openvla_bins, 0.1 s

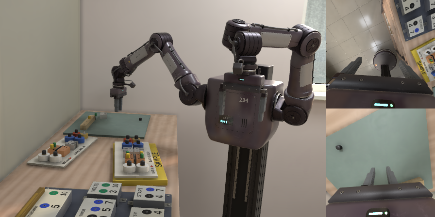R -250 3 2009, -5 98 21, -33 19 -93, 32. L 233 16 1080, -5 97 22, -86 -15 49, 110. Base. Camera 560, 5 -97 -22

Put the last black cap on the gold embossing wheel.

141 125 142 128 118 126 74 128 128 128 128 128 128 255 128 128 128
